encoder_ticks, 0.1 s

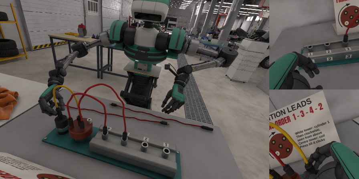R joints 47 56 -53 84 87 -20 45, 638 -232 131, 28 79 -54, 94 -33 0, 16, tips 24 32 124, 27 64 126, 7 61 125, -10 43 56, -22 42 51. L joints 50 86 -64 137 38 -50 95, 428 217 144, 14 -39 -91, -95 -31 -1, 25, tips 16 -27 124, 24 -67 126, 6 -67 125, -10 -40 66, -21 -39 59. Torso joints 284. Base. Camera 988 176 523, -86 -19 -48, -28 95 11
2581,2683,1447,3001,3040,1822,2564,16,24,32,124,27,64,126,7,61,125,-10,43,56,-22,42,51,2621,3025,1321,3611,2478,1473,3127,25,16,-27,124,24,-67,126,6,-67,125,-10,-40,66,-21,-39,59,284,0,0,2048

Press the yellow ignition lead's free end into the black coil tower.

2576,2701,1458,3011,3062,1815,2549,26,21,25,124,26,70,126,7,69,125,-10,42,58,-21,41,53,2621,3023,1320,3610,2477,1473,3127,25,16,-27,124,24,-67,126,6,-67,125,-10,-41,66,-21,-39,59,284,0,0,2048
